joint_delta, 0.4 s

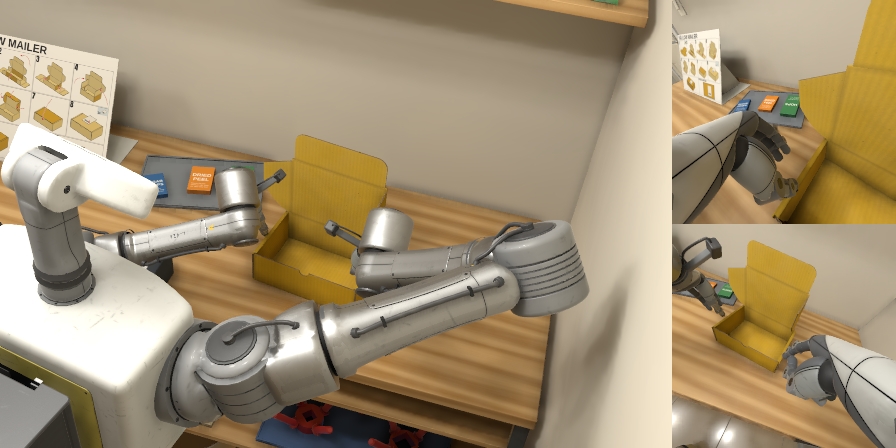R joints 100 73 -122 134 45 -37 104, 538 -185 998, -22 24 -95, 97 10 -20, 0, tips 27 85 102, 31 119 131, 5 44 70, -11 41 63. L joints 39 19 -45 99 5 -105 120, 684 101 911, 28 -28 -92, -48 -87 12, 36, tips 14 -26 134, 24 -79 135, 7 -76 135, -11 -76 131. Torso joints 767. Base. Camera -460 -587 2111, 68 30 -67, 45 -89 6

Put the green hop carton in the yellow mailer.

R500498499498505503497500t500500501m500499500r500500500 L487591509568577579346505t499504500i500498500m500496500r500496500 B500500500
